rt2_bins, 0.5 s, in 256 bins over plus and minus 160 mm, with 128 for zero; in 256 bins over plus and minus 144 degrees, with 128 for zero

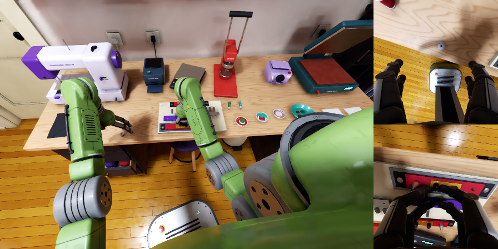R 512 -189 42, 14 -2 -99, 17 99 0, 14, tips 17 -16 146, 18 14 145, -18 10 144, -18 -10 144. L 535 146 95, 0 0 -100, 0 -100 0, 126, tips 18 74 147, 18 -74 147, -18 -74 147, -18 74 147. Camera 99 -26 684, 51 -21 -84, -37 -93 0

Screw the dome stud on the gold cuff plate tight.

0 128 129 127 128 128 133 227 129 131 128 128 132 129 128 130 130 128 126 130 128 128 128 128 128 128 0 128 128 128 128 128 128 128 128 128 128 128 128
